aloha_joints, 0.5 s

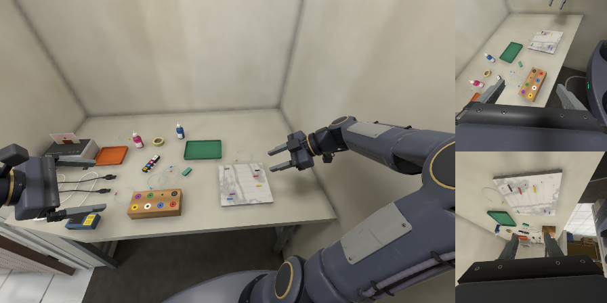R joints 38 3 6 107 34 66 55, 406 -293 184, 37 64 -67, -92 32 -20, 53. L joints 0 -11 -9 108 25 66 75, 384 203 281, 36 -64 -68, -93 -20 -31, 110. Torso joints 423. Camera 49 -24 640, 68 -21 -70, -29 -96 0
[0.004, -0.188, -0.151, 1.881, 0.441, 1.152, 1.302, 1.00, 0.657, 0.048, 0.099, 1.871, 0.587, 1.154, 0.963, 0.48, 0.423]

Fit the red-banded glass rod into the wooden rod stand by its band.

[0.004, -0.187, -0.151, 1.881, 0.441, 1.153, 1.302, 1.00, 0.589, 0.432, 0.079, 1.595, 0.392, 1.151, 1.100, 0.13, 0.423]
